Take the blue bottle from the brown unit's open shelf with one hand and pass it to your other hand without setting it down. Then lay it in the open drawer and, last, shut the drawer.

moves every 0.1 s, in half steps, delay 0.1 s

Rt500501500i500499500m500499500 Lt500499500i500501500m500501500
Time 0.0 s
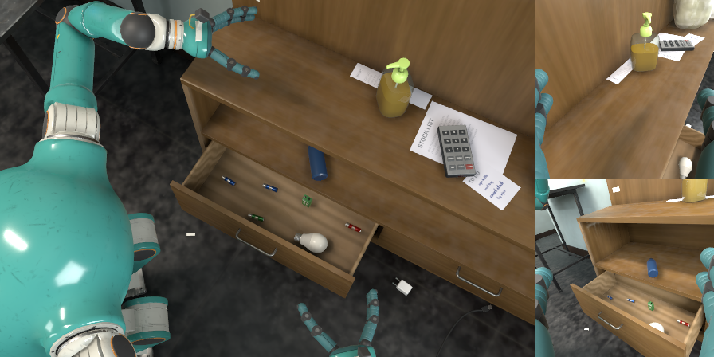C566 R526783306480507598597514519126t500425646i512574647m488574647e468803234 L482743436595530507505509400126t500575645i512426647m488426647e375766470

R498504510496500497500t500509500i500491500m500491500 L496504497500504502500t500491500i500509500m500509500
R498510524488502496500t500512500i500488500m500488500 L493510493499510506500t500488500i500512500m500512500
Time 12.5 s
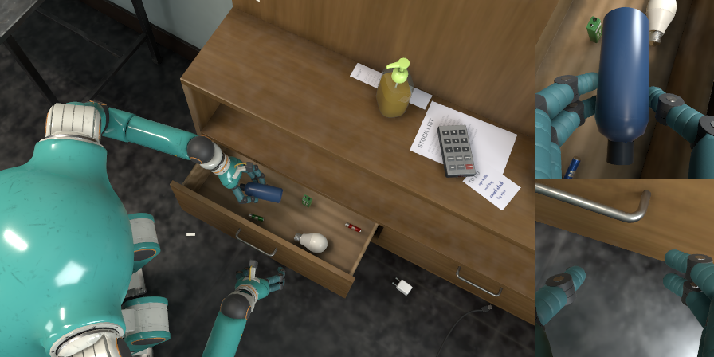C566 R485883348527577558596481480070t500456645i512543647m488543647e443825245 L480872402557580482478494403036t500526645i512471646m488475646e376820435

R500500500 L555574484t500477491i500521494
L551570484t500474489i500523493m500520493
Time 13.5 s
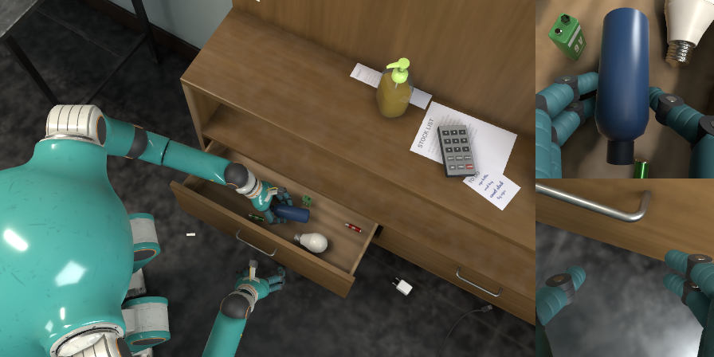C566 R485883348527577558596481480070t500456645i512543647m488543647e443825245 L499898397557580483479494402035t500526645i512472647m488475646e397827423

hold
L500504500
L500508500
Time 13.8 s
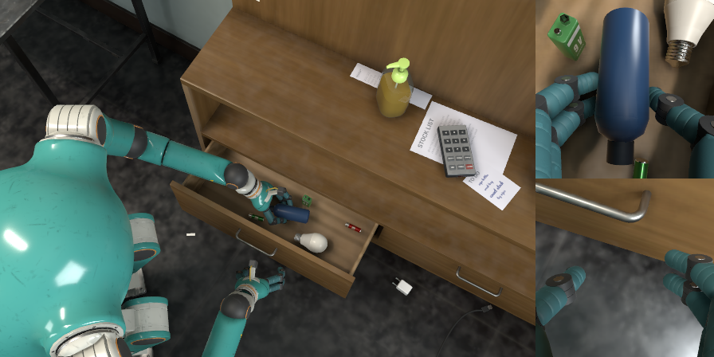C566 R485883348527577558596481480070t500456645i512543647m488543647e443825245 L499898397557580483479494402035t500526645i512472647m488475646e397827423

L500510500
L498510500
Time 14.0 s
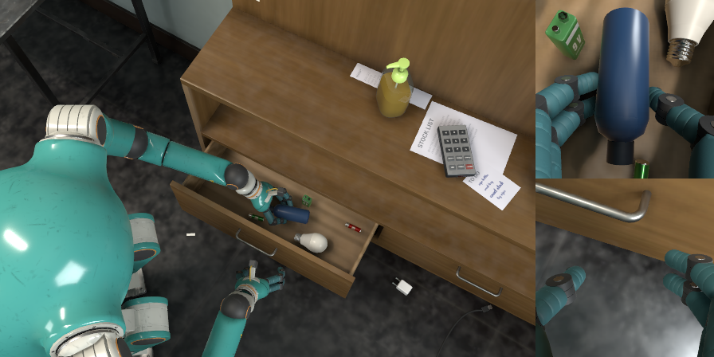C566 R485883348527577558596481480070t500456645i512543647m488543647e443825245 L499899397557580483479494402035t500526645i512472647m488475646e397828423

L500510500
L500508500
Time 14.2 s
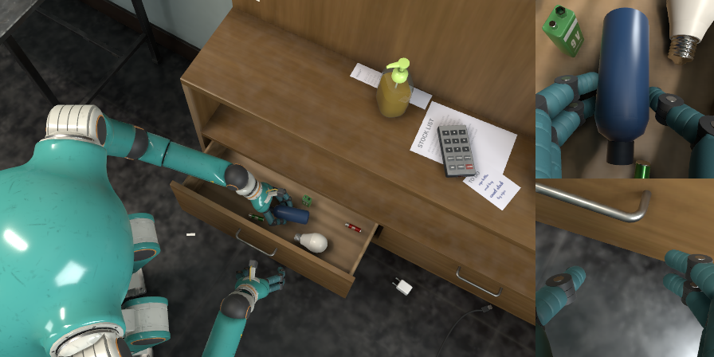C566 R485883348527577558596481480070t500456645i512543647m488543647e443825245 L499900396557580483479494402035t500526645i512472647m488475646e397828422

L500508500
L500510502
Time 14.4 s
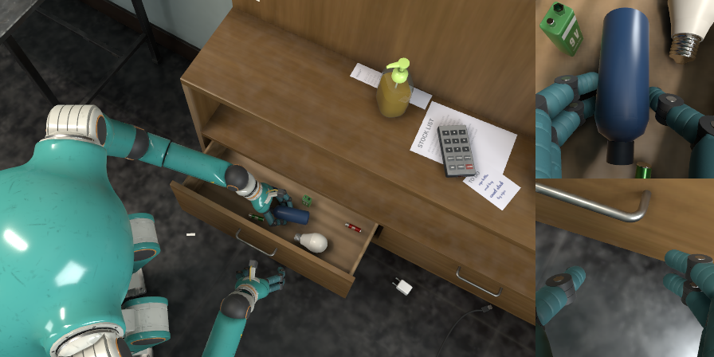C566 R485883348527577558596481480070t500456645i512543647m488543647e443825245 L499901396557580482479494402035t500526645i512472647m488475646e397828422

L500510500
L500510500
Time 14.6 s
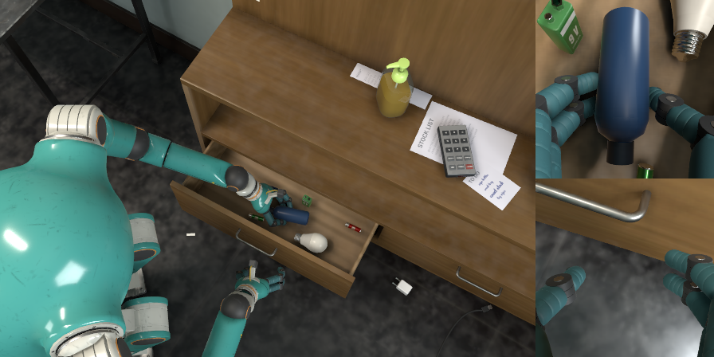C566 R485883348527577558596481480070t500456645i512543647m488543647e443825245 L499903397557580483479494402035t500526645i512472646m488475646e398828422

L500510500
L500500500
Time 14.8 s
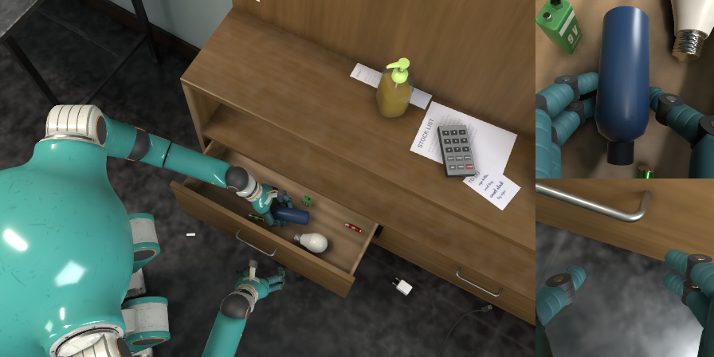C566 R485883348527577558596481480070t500456645i512543647m488543647e443825245 L499903397558580483479494402035t500526645i512472646m488475646e398828422

hold
hold
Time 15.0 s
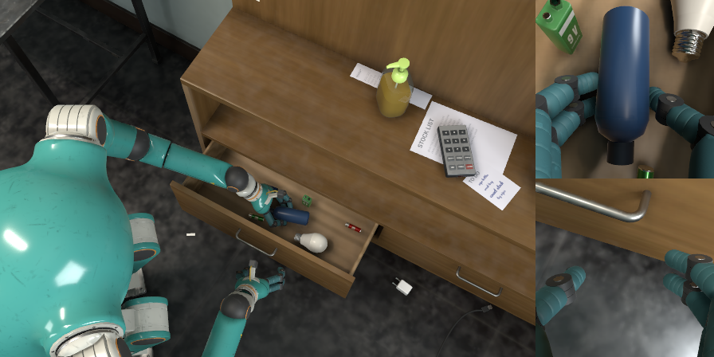C566 R485883348527577558596481480070t500456645i512543647m488543647e443825245 L499903397557580483479494402035t500526645i512472646m488475646e398828422

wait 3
Lt500482494i500516496m500514496
L498500502t500496499i500504499m500503499
Lt500501500i500499500m500499500
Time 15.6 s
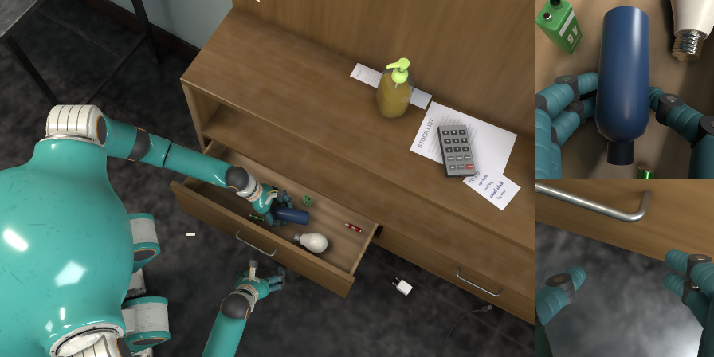C566 R485883348527577558596481480070t500456645i512543647m488543647e443825245 L499903397557580483479494402036t500526645i512472647m488475646e398828422

Lt500502500i500498500m500498500
Lt500503500i500497500m500496500
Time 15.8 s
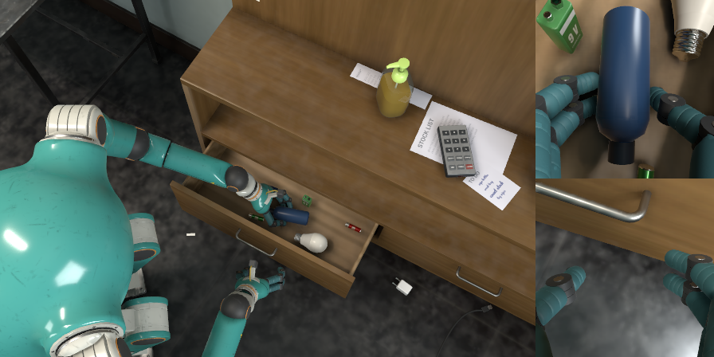C566 R485883348527577558596481480070t500456645i512543647m488543647e443825245 L499903397557580483479494402039t500528645i512470647m488474646e398828422

Lt500505500i500495500m500494500
Lt500513500i500488500m500485500
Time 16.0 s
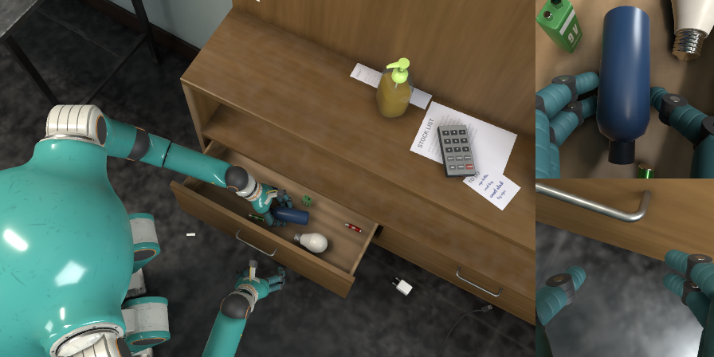C566 R485883348527577558596481480070t500456645i512543647m488543647e443825245 L499903397557580483479494402041t500529645i512470647m488473646e398828422

Lt500513500i500491500m500483500
Lt500508500i500494500m500484500
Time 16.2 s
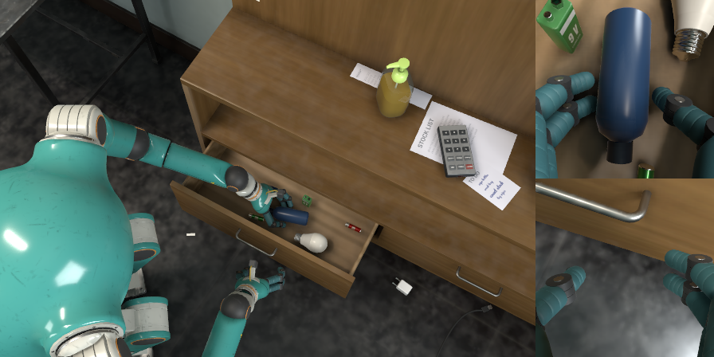C566 R485883348527577558596481480070t500456645i512543647m488543647e443825245 L499903397557580483479494402054t500536646i512463647m488466646e398828422

Lm500488500
L498496500
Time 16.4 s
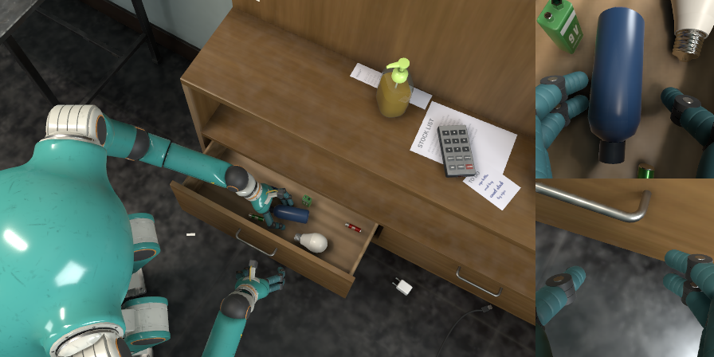C566 R485883348527577558596481480070t500456645i512543647m488543647e443825245 L499903397557580483479494402065t500541645i512460647m488460646e398828422

L488482502
L477464507m500502500
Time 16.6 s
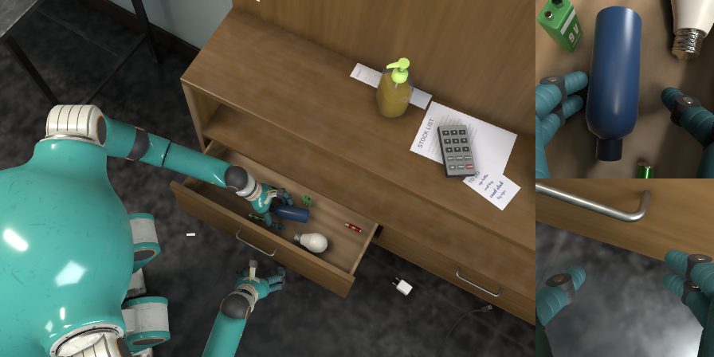C566 R485883348527577558596481480070t500456645i512543647m488543647e443825245 L498902397557580483479494402068t500541645i512460647m488453646e398828422

L468450511m500506500
L462438512m500507500
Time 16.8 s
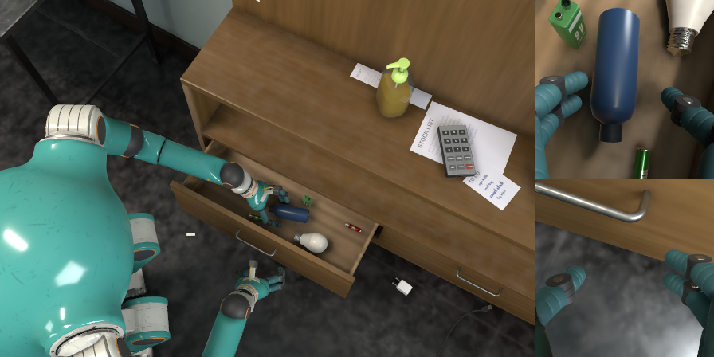C566 R485883348527577558596481480070t500456645i512543647m488543647e443825245 L495897398557580483479494402068t500541645i512460647m488454646e394827424

L453426515
L447418516
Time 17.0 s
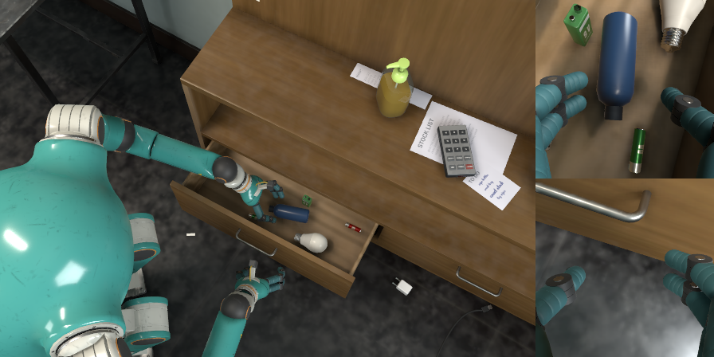C566 R485883348527577558596481480070t500456645i512543647m488543647e443825245 L491890399557580483479494402065t500541645i512460647m488458646e389826427

L445416516
L447414514
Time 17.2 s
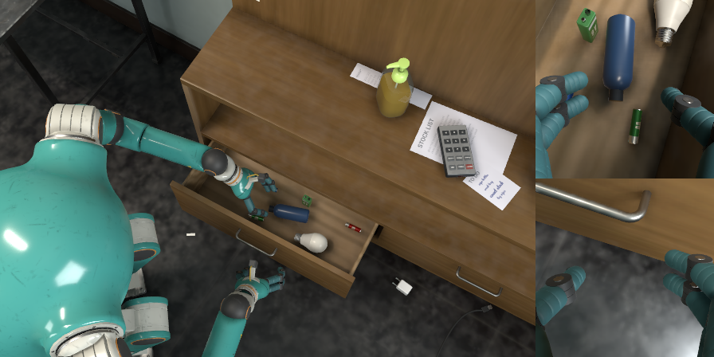C566 R485883348527577558596481480070t500456645i512543647m488543647e443825245 L485881401557580483479494402065t500541645i512460647m488459646e382823431

L450412513e453468531
L459410504e464472525
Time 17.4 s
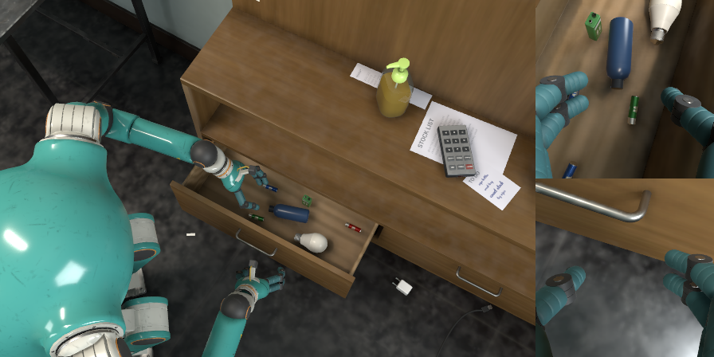C566 R485883348527577558596481480070t500456645i512543647m488543647e443825245 L479871403557580483479494402065t500541645i512460647m488459646e376819436

L480408487e493484517
L503412470e523500510
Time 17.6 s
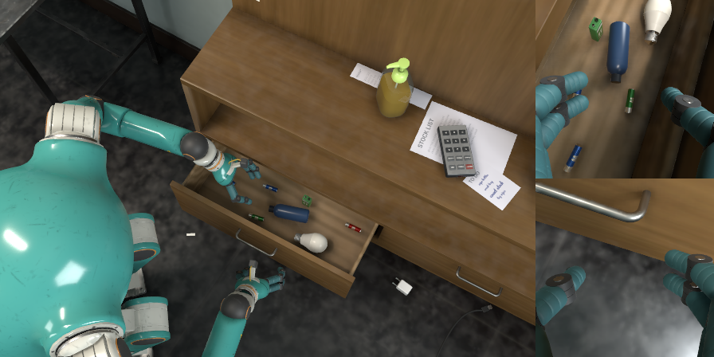C566 R485883348527577558596481480070t500456645i512543647m488543647e443825245 L475861403557580483479494402065t500541645i512460647m488459646e371816438

L518426462e547512499
L524444463e554516492
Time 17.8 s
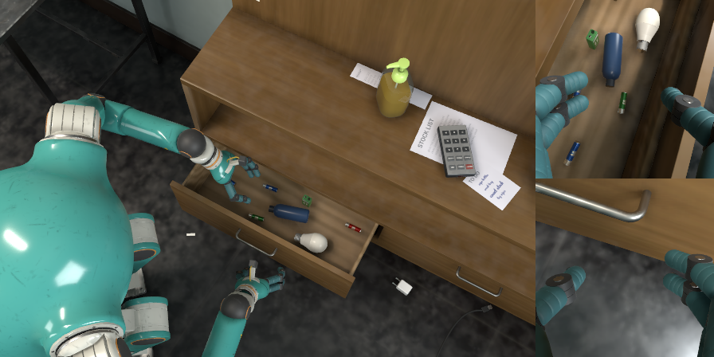C566 R485883348527577558596481480070t500456645i512543647m488543647e443825245 L475854400557580483479494402065t500541645i512460647m488459646e373816439

L521462471e546514491
L513474480e531510493
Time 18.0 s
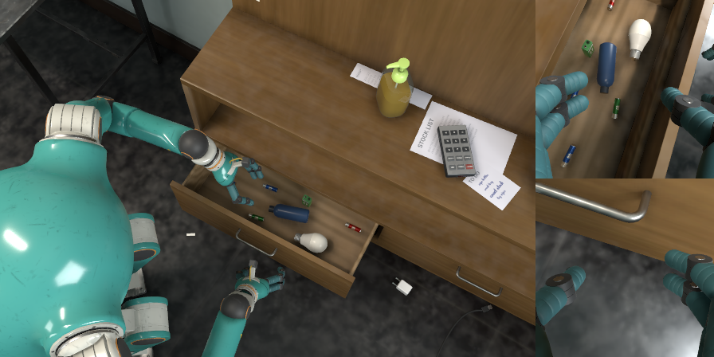C566 R485883348527577558596481480070t500456645i512543647m488543647e443825245 L478846395557580483479494402065t500541645i512460647m488459646e379818439

L505488491
hold
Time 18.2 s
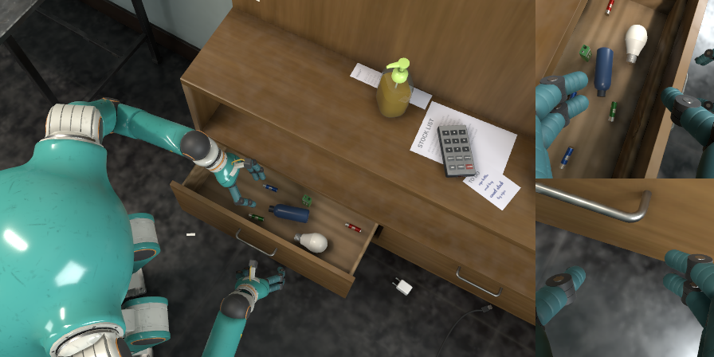C566 R485883348527577558596481480070t500456645i512543647m488543647e443825245 L479844393557580483479494402065t500541645i512460647m488459646e383819438

hold
R508500513 L502500500
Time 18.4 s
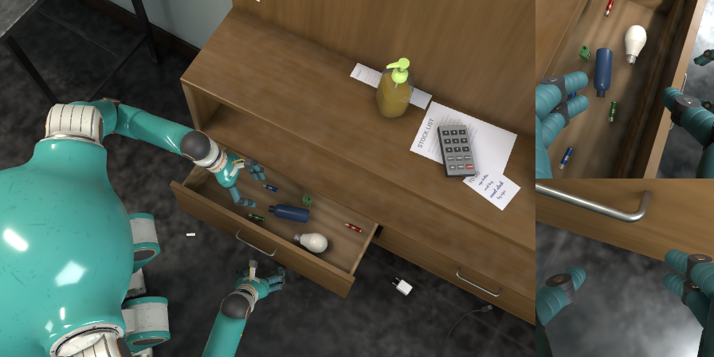C566 R485883348527577558596481480070t500456645i512543647m488543647e443825245 L479844393557580483479494402065t500541645i512460647m488459646e383819438

R516500527
R517500533 L500500500
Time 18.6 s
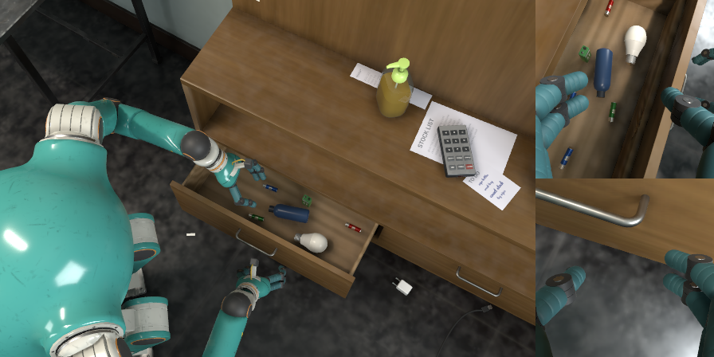C566 R486883350527577558596481480070t500456645i512543647m488543647e443825246 L479844393557580483479494402065t500541645i512460647m488459646e383819438

R516500529
R516500529
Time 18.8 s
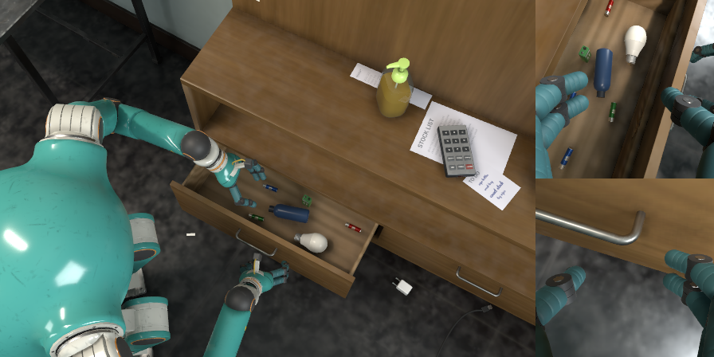C566 R488883352527577558596481480070t500456645i512543647m488543647e445825250 L479844393557580483479494402065t500541645i512460647m488459646e383819438

R516500529
R521498536
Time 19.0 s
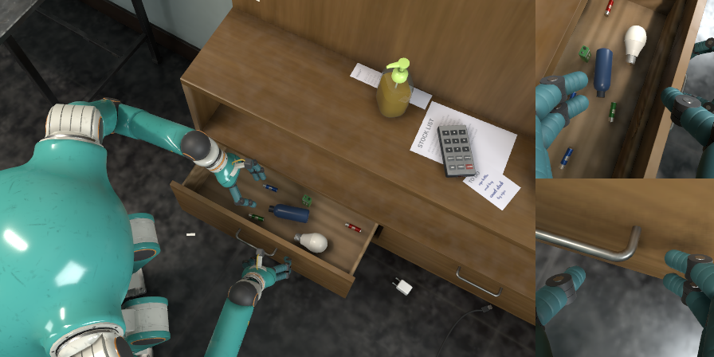C566 R489883355527577558596481480070t500456645i512543647m488543647e447826253 L479844393557580483479494402065t500541645i512460647m488459646e383819438

R525498546i500501500
R532498555
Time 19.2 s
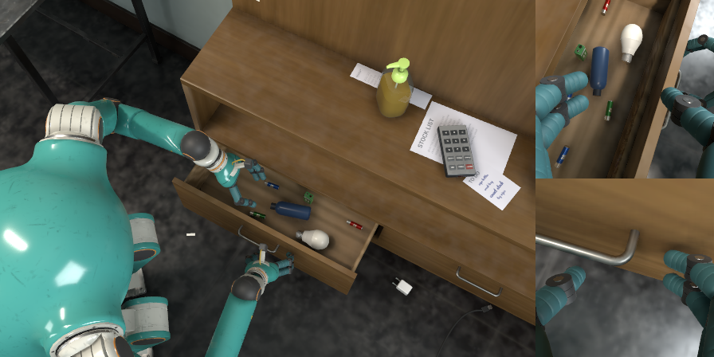C566 R491883359527577557596481479070t500456645i512542646m488543647e448826256 L479844393557580483479494402065t500541645i512460647m488459646e383819438

R533498562i500502500
R537498564e535490564
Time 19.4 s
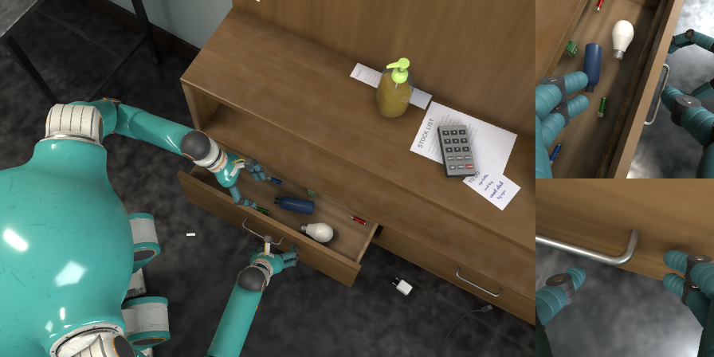C566 R496883366527577557596481479069t500456645i512541646m488543647e450826262 L479844393557580483479494402065t500541645i512460647m488459646e383819438

R537498564i500503501e536486566
R537498564
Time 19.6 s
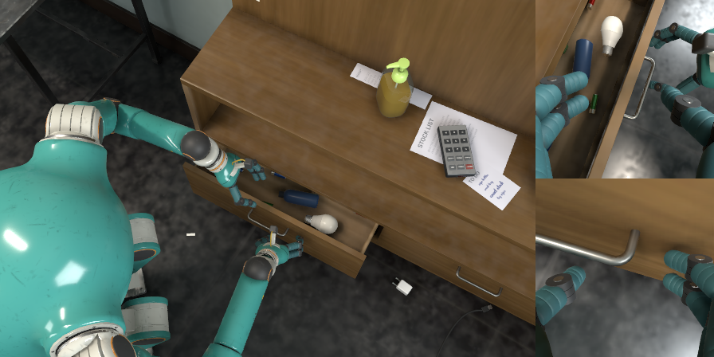C566 R499883373527577557596481480070t500456645i512542646m488543647e454826269 L479844393557580483479494402065t500541645i512460647m488459646e383819438

R535498562
R535500560
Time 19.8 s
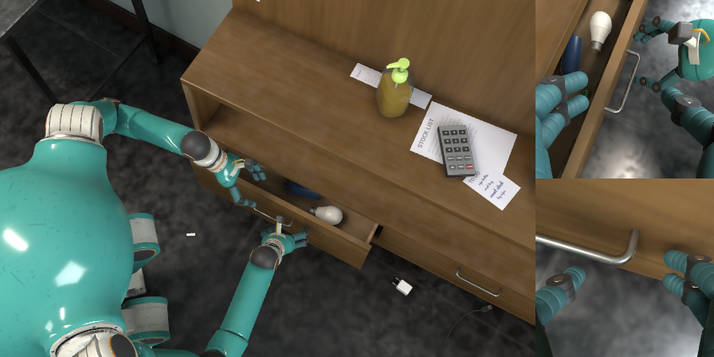C566 R503883380527577558596481480070t500456645i512542647m488543647e457824276 L479844393557580483479494402065t500541645i512460647m488459646e383819438

R535500560i500504500
R532500555
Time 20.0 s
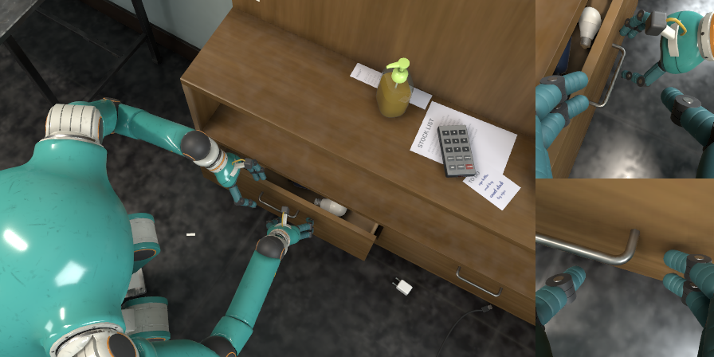C566 R507883386527577558596481480070t500456645i512542647m488543647e460822284 L479844393557580483479494402065t500541645i512460647m488459646e383819438

R527500547
R521498536i500504500
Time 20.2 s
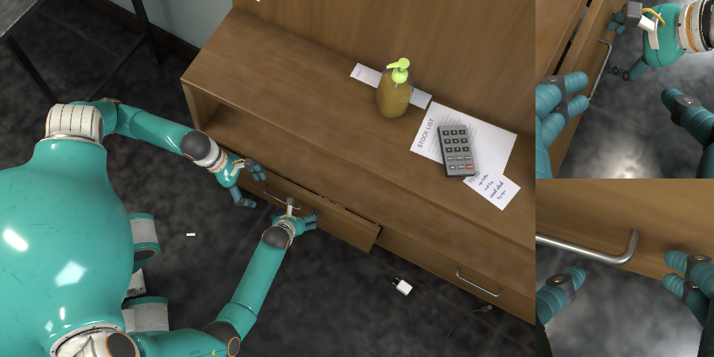C566 R510883392527577558596481480070t500456645i512542647m488543647e462819292 L479844393557580483479494402065t500541645i512460647m488459646e383819438

R514498524
R508498513
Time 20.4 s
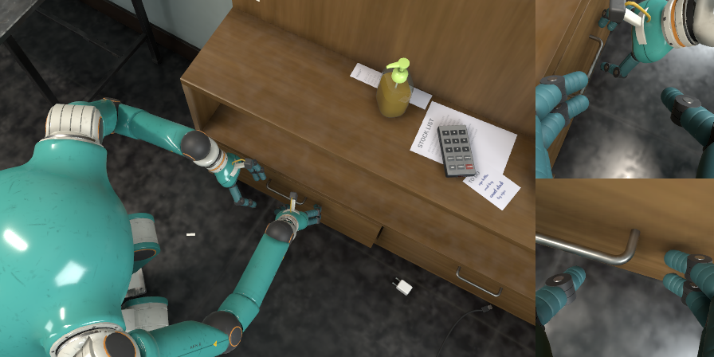C566 R512883395527577558596481480070t500456645i512542647m488543647e463817297 L479844393557580483479494402065t500541645i512460647m488459646e383819438

R503500505i500504500
hold
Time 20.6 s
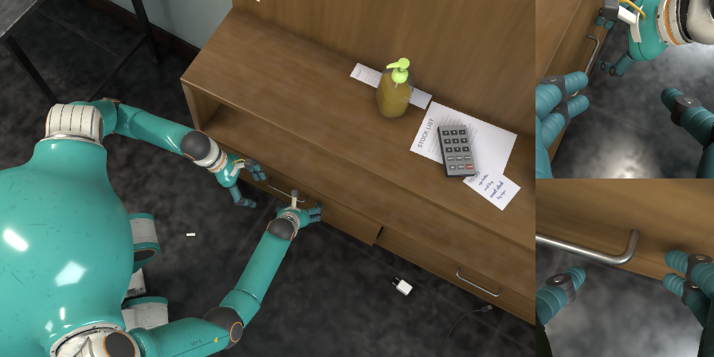C566 R513883396527577558596481480070t500456645i512543647m488543647e463816299 L479844393557580483479494402065t500541645i512460647m488459646e383819438

hold
hold
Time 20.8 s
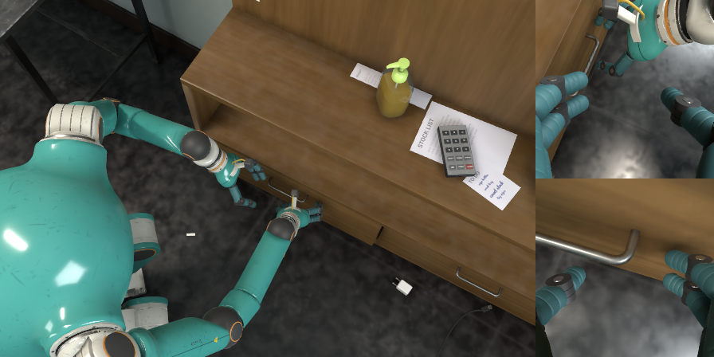C566 R513883396527577558596481480070t500456645i512543646m488543647e463816299 L479844393557580483479494402065t500541645i512460647m488459646e383819438

Ri500505500
R502500502
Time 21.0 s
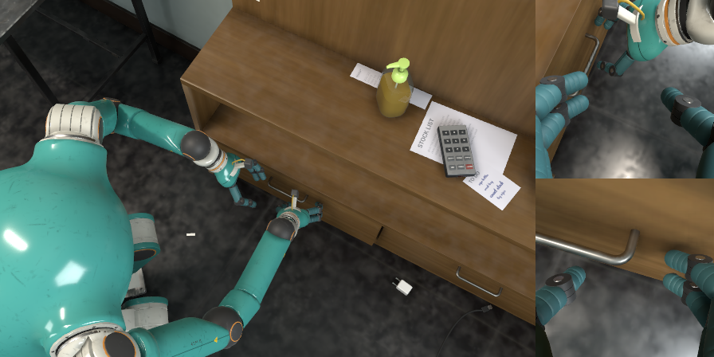C566 R513883396527577558596481480070t500456645i512543646m488543647e463816299 L479844393557580483479494402065t500541645i512460647m488459646e383819438

R503500505
R505500507
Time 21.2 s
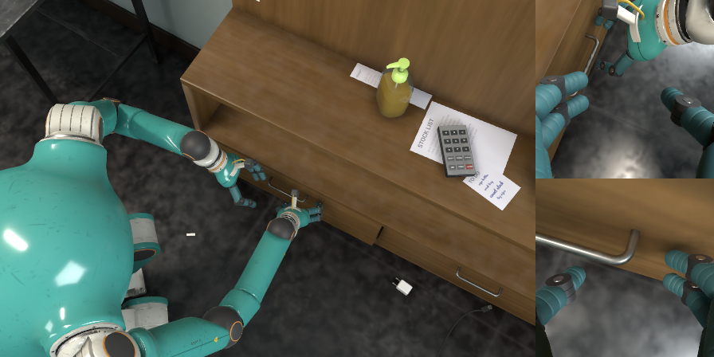C566 R513883397527577558596481480070t500456645i512543646m488543647e463815299 L479844393557580483479494402065t500541645i512460647m488459646e383819438

R505500509
R505500509
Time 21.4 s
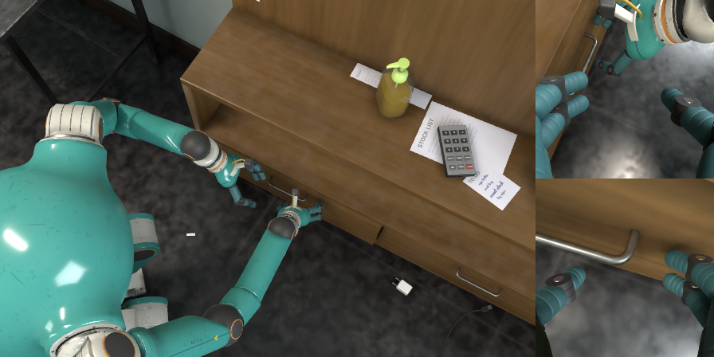C566 R513883397527577558596481480070t500456645i512543646m488543647e464815300 L479844393557580483479494402065t500541645i512460647m488459646e383819438

R505500507
R505500505i500505501
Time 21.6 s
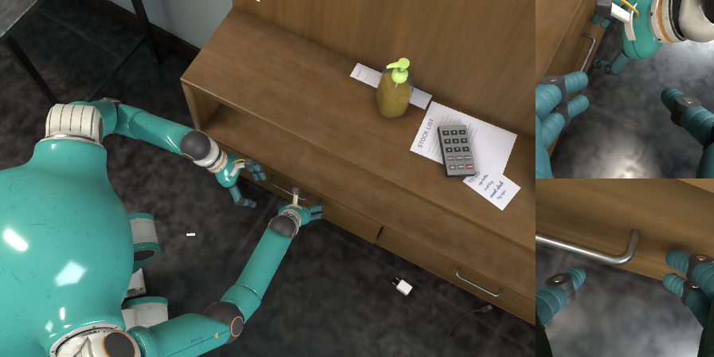C566 R514883398527577558596481480070t500456645i512543646m488543647e464814302 L479844393557580483479494402065t500541645i512460647m488459646e383819438

R505500507
R505500507
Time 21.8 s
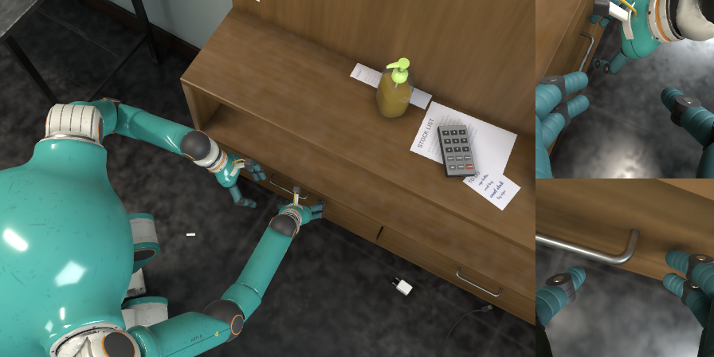C566 R514883399527577558596481480070t500456645i512543647m488543647e464814303 L479844393557580483479494402065t500541645i512460647m488459646e383819438

R505500507i500504500
R505500507
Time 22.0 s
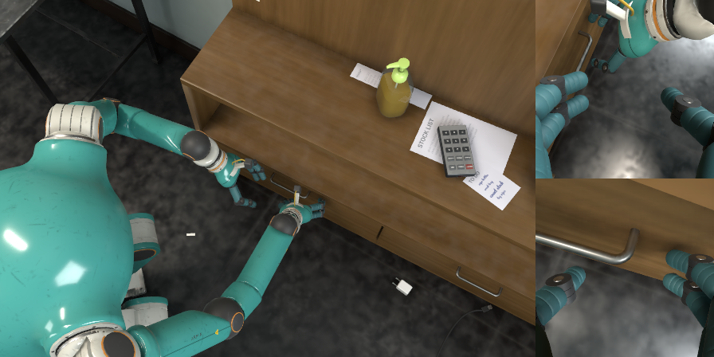C566 R515883399527577558596481480070t500456645i512543647m488543647e464813304 L479844393557580483479494402065t500541645i512460647m488459646e383819438

R504500511
R498500500
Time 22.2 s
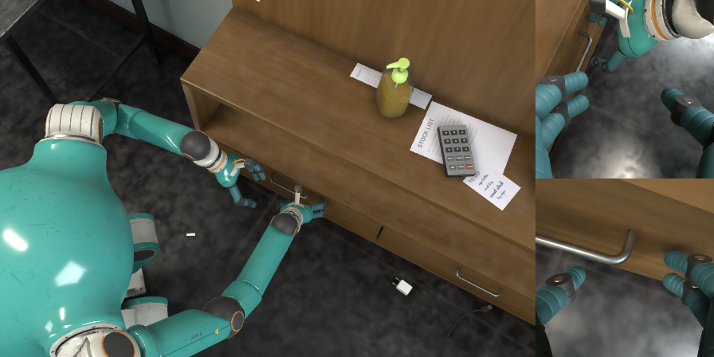C566 R515883400528577557596481479070t500456645i512542646m488543647e464813304 L479844393557580483479494402065t500541645i512460647m488459646e383819438

Ri500507501
Ri500506501
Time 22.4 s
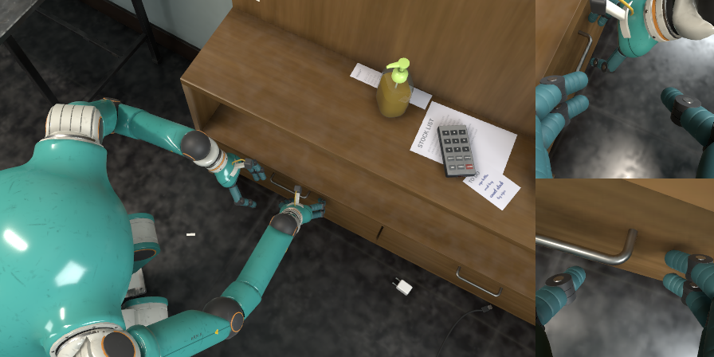C566 R515883399528577558596481479070t500456645i512544647m488543647e464813304 L479844393557580483479494402065t500541645i512460647m488459646e383819438

hold
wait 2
R488494484t500493500i500512500m500507500
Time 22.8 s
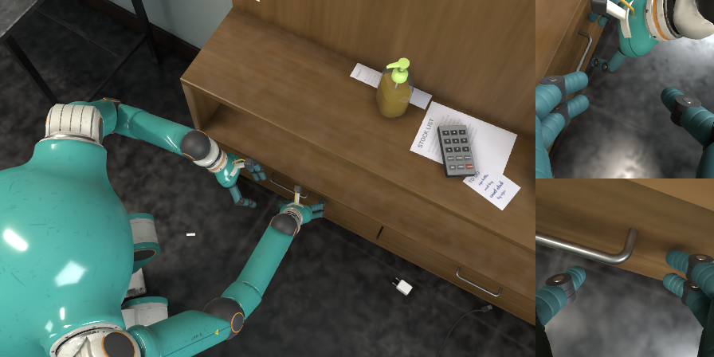C566 R515883399528577558596481479071t500456645i512544647m488543647e464813304 L479844393557580483479494402065t500541645i512460647m488459646e383819438

R475488464t500485500i500523499m500516500
R463484438t500477500i500523498m500523500
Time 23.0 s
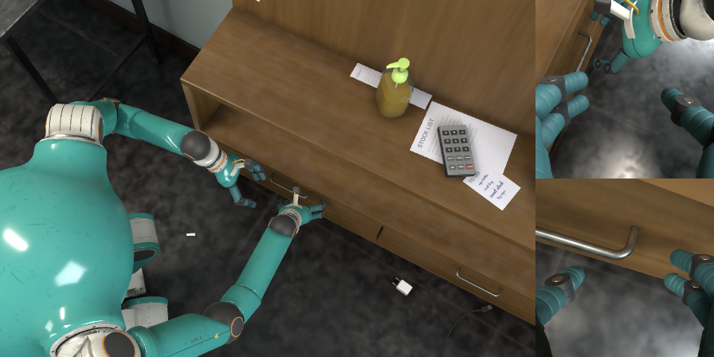C566 R513881397528577558596481480078t500453646i512551647m488546647e464814302 L479844393557580483479494402065t500541645i512460647m488459646e383819438

R457478425t500477500i500520499m500524500
R457478425
